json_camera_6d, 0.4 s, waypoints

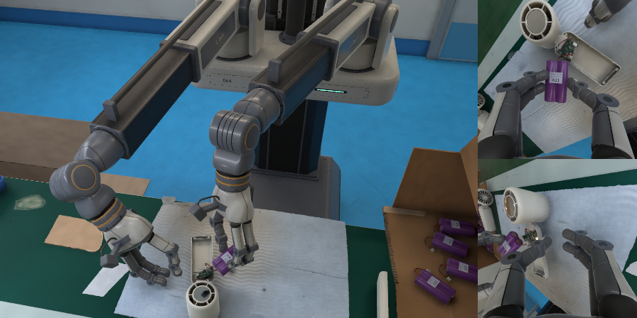R -134 215 813, 58 73 37, -80 42 43, 15, tips 0 -17 146, 12 15 147, -12 16 147. L -17 175 803, -4 90 44, -57 -39 73, 28, tips 0 22 145, 12 -21 146, -12 -25 146. Camera 1503, -1 -73 -68
{"right": {"position": [-0.134, 0.215, 0.813], "rotation": [-0.155, 0.542, -0.826, -0.799, 0.423, 0.428], "gripper": 0.015, "thumb": [0.000, -0.017, 0.146], "index": [0.012, 0.015, 0.147], "middle": [-0.012, 0.016, 0.147]}, "left": {"position": [-0.017, 0.175, 0.803], "rotation": [-0.823, 0.221, -0.524, -0.567, -0.387, 0.727], "gripper": 0.028, "thumb": [0.000, 0.022, 0.145], "index": [0.012, -0.021, 0.146], "middle": [-0.012, -0.025, 0.146]}}

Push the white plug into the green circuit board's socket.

{"right": {"position": [-0.139, 0.212, 0.810], "rotation": [-0.156, 0.542, -0.826, -0.799, 0.423, 0.428], "gripper": 0.015, "thumb": [0.000, -0.017, 0.146], "index": [0.012, 0.016, 0.147], "middle": [-0.012, 0.016, 0.147]}, "left": {"position": [-0.025, 0.165, 0.817], "rotation": [-0.671, 0.221, -0.707, -0.738, -0.279, 0.614], "gripper": 0.013, "thumb": [0.000, 0.010, 0.141], "index": [0.012, -0.016, 0.145], "middle": [-0.012, -0.013, 0.143]}}
